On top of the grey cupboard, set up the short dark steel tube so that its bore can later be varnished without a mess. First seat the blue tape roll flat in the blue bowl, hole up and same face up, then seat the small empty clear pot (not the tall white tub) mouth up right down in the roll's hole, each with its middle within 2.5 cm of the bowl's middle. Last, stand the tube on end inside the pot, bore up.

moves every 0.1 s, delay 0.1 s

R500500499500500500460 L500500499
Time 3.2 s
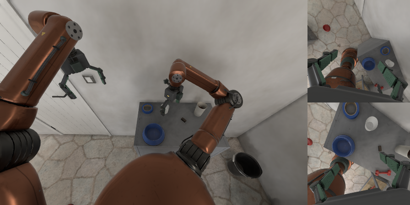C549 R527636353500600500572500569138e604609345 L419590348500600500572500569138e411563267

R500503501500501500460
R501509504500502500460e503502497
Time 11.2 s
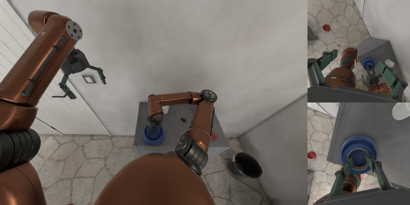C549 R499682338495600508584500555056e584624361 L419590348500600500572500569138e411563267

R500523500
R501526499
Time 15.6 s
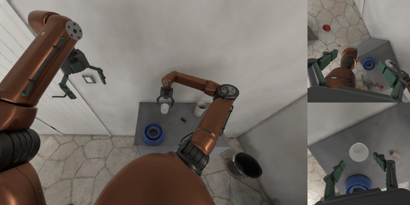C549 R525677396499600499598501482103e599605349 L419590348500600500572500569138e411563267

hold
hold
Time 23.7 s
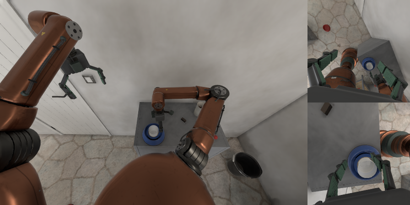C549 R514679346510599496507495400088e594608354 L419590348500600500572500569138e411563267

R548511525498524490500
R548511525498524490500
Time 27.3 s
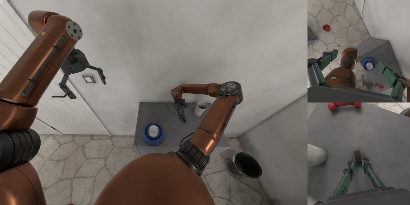C549 R565700374530589466425500433020e600597346 L419590348500600500572500569138e411563267

hold
hold
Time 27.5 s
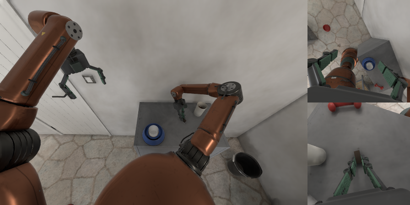C549 R565700374530589466425500433019e600597346 L419590348500600500572500569138e411563267

R500498499500499501500
R500496499501498503500
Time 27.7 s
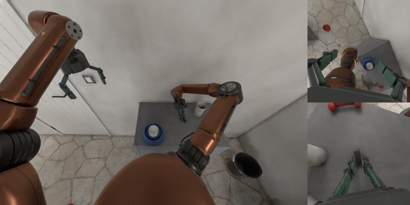C549 R565700374530589466425500433019e600597346 L419590348500600500572500569138e411563267

R500492499502497507500
R497488499505495511500
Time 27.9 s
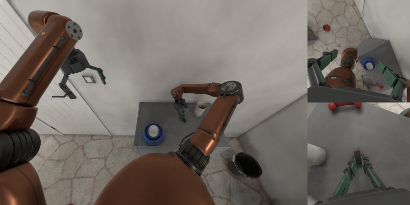C549 R565700374529590467426499432019e600595346 L419590348500600500572500569138e411563267

R492484500507493516500
R484483500508491519500
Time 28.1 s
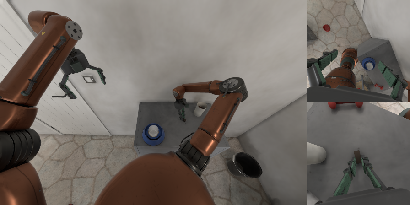C549 R565698374524592470428496430019e599589344 L419590348500600500572500569138e411563267

R475483503509491521500
R468486504509491522500
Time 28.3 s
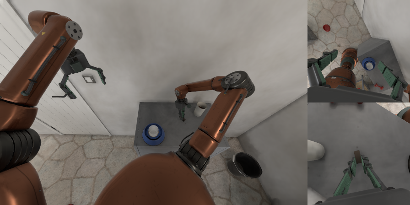C549 R562696374516596475433492426019e596578341 L419590348500600500572500569138e411563267

R463488505510490523500
R461491505510490523500
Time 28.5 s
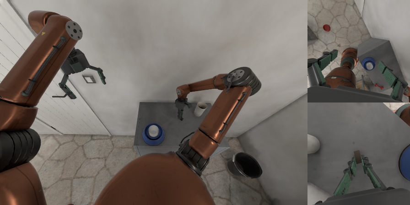C549 R557693375506598481438489423019e594571338 L419590348500600500572500569138e411563267

R460493506510490523500
R459495506509490523500
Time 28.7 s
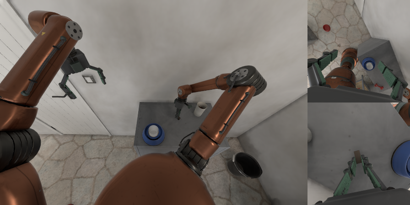C549 R551692376494599487444486418019e595568335 L419590348500600500572500569138e411563267

R459497506509490523500
R459499506509490523500
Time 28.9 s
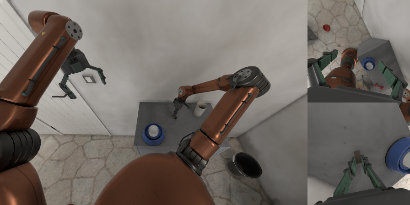C549 R543691377480598492452483414019e597568332 L419590348500600500572500569138e411563267

R459499505510490523500
R460499505510490523500
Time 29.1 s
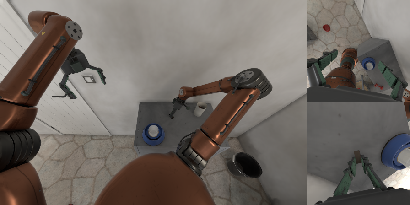C549 R536691378468595495459482410019e600570331 L419590348500600500572500569138e411563267

R459499505510490523500
R459501506510490523500
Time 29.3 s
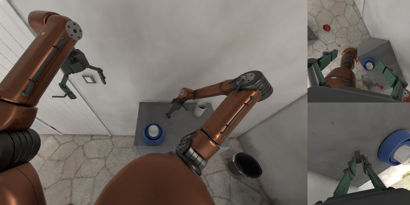C549 R532691379460591497465482408019e601571331 L419590348500600500572500569138e411563267

R459502506510490523500
R459504506510490523500
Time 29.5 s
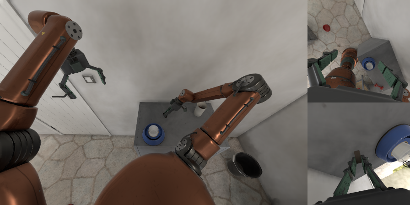C549 R524691380446584500475483405019e604577332 L419590348500600500572500569138e411563267

R459505506510490523500
R458506506510490523500
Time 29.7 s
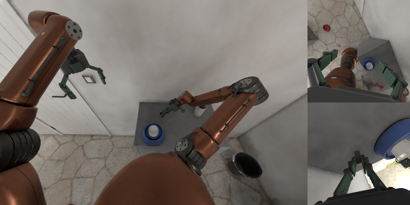C549 R517692381436577501482486403019e605582334 L419590348500600500572500569138e411563267

R458507506510490522500
R459507506510490522500
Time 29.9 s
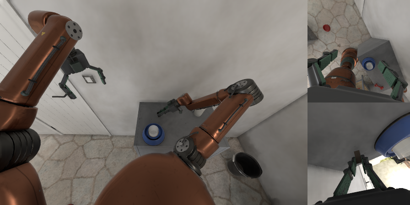C549 R512693382429570500488488402019e605584335 L419590348500600500572500569138e411563267

R461507507510491521500
R465507506509492519500
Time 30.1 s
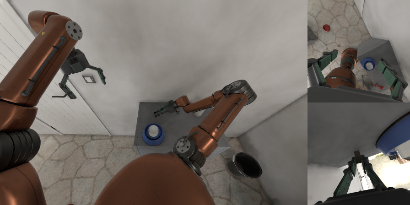C549 R506694383421561499495492400019e604589339 L419590348500600500572500569138e411563267

R471507505508494516500
R480508503506496511500
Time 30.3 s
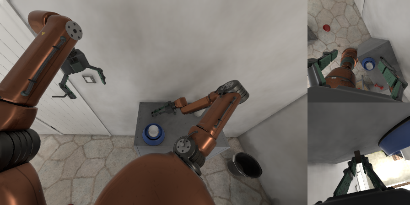C549 R500695384415552498500496400019e601593344 L419590348500600500572500569138e411563267

R488507502
R495506500501499503500
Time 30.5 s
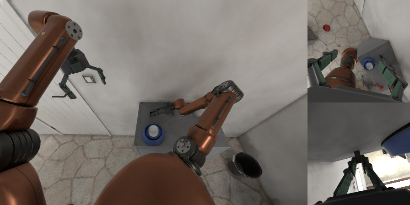C549 R497697385412547498502500400019e598596348 L419590348500600500572500569138e411563267

hold
hold
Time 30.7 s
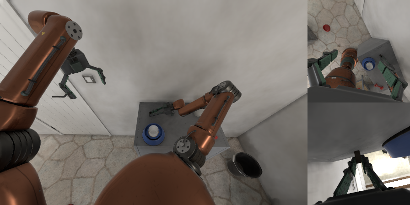C549 R496698385411545498503500400019e597598349 L419590348500600500572500569138e411563267

hold
hold
R500502500500500499519
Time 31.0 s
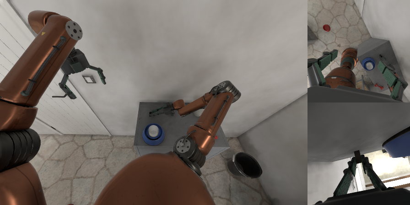C549 R496698385411545498503500400019e597598350 L419590348500600500572500569138e411563267

hold
hold
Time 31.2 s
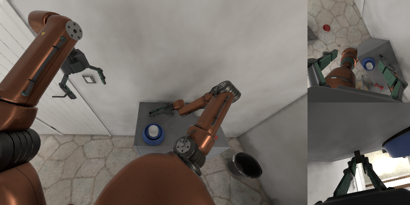C549 R496698385411545498503500400021e597598350 L419590348500600500572500569138e411563267

R499499499
hold
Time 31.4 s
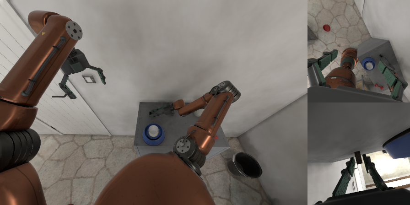C549 R496698385411546497503500400038e597598350 L419590348500600500572500569138e411563267

hold
R500499500500500499500
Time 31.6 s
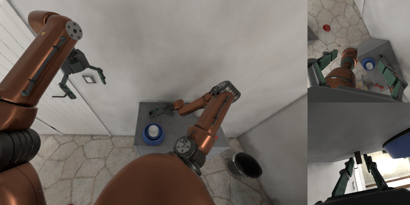C549 R496698385411546497503500400038e597598350 L419590348500600500572500569138e411563267

R499499500500500496500
R498498499501499491500
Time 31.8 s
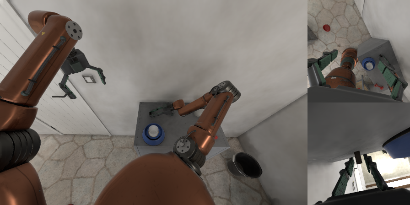C549 R496698385411546497503500400038e597598350 L419590348500600500572500569138e411563267

R497498498501499485500
R497497499501499481500
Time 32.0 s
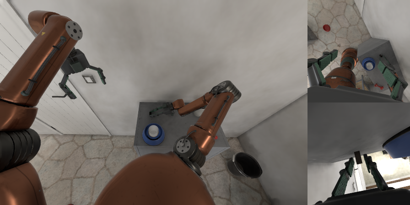C549 R496698385413549497503500400038e597597349 L419590348500600500572500569138e411563267

R496497499501500479500
R497496501501500479500
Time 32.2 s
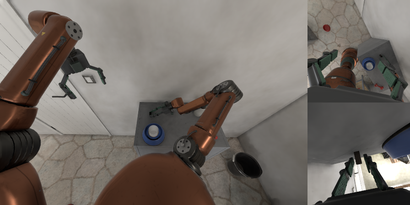C549 R495698384420560497504500400038e598595348 L419590348500600500572500569138e411563267

R497496500501501480500
R498497500501500481500
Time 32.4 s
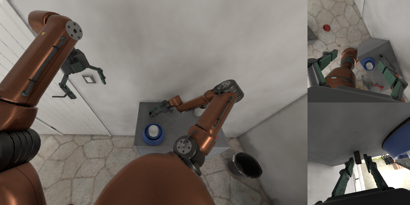C549 R494697385427568497504500400038e598594348 L419590348500600500572500569138e411563267

R498498499500500481500
R498498499500500479500
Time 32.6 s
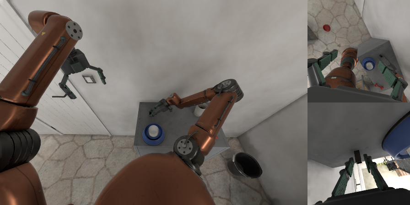C549 R494696385433574498503501400038e597594348 L419590348500600500572500569138e411563267

R498498500500500476500
R498498501500500474500
